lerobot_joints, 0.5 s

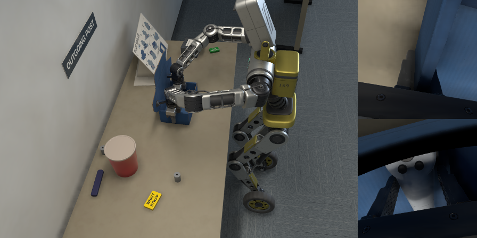R joints 87 11 -109 70 -86 70 -121, 505 -39 22, 1 0 -100, 0 -100 0, 56. L joints 99 27 -125 85 -79 59 -127, 491 153 29, 2 0 -100, 0 -100 0, 9. Torso joints 375. Base. Camera 40 1435 1501, 21 -64 -73, -97 -22 -8
{"right_j1.pos": 87.1, "right_j2.pos": 10.9, "right_j3.pos": -109.5, "right_j4.pos": 69.8, "right_j5.pos": -86.1, "right_j6.pos": 70.1, "right_j7.pos": -121.3, "right_grip.pos": 51, "left_j1.pos": 98.7, "left_j2.pos": 26.9, "left_j3.pos": -125.1, "left_j4.pos": 85.5, "left_j5.pos": -79.1, "left_j6.pos": 59.3, "left_j7.pos": -126.5, "left_grip.pos": 8, "t1.pos": 374.8, "forward.pos": 0.0, "left.pos": 0.0, "turn_left.pos": 0.0}

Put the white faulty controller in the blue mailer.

{"right_j1.pos": 93.7, "right_j2.pos": 14.1, "right_j3.pos": -107.3, "right_j4.pos": 77.7, "right_j5.pos": -83.3, "right_j6.pos": 74.7, "right_j7.pos": -117.8, "right_grip.pos": 51, "left_j1.pos": 100.1, "left_j2.pos": 27.4, "left_j3.pos": -124.6, "left_j4.pos": 86.4, "left_j5.pos": -78.2, "left_j6.pos": 60.8, "left_j7.pos": -127.0, "left_grip.pos": 21, "t1.pos": 374.7, "forward.pos": -0.3, "left.pos": 0.0, "turn_left.pos": 0.0}
